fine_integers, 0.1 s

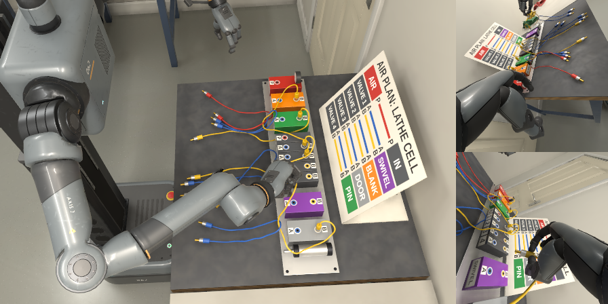R 597 -224 166, 61 10 -78, 32 87 36, 1, tips 18 33 108, 25 56 110, 6 45 63, -14 43 56. L 440 354 124, 1 1 -100, -57 82 1, 39, tips 17 -8 116, 27 -84 117, 6 -44 75, -13 -40 66. Base. Camera 451 -737 1137, -2 54 -84, 100 -4 -5
59690,-22388,16650,5752,24375,3363,137,1771,3286,10765,2477,5647,10989,560,4499,6302,-1361,4328,5607,43964,35443,12423,-9299,29902,134,3936,1695,-823,11573,2717,-8406,11711,560,-4412,7485,-1313,-4040,6628,0,0,0

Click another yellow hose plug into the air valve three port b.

61239,-19756,16573,4316,23225,3387,0,2271,4986,9865,2377,4047,9889,560,4468,6294,-1362,4325,5615,43938,35449,12407,-9301,29902,128,3991,1718,-784,11575,2743,-8482,11698,560,-4420,7484,-1349,-4035,6638,-4,-1,-1
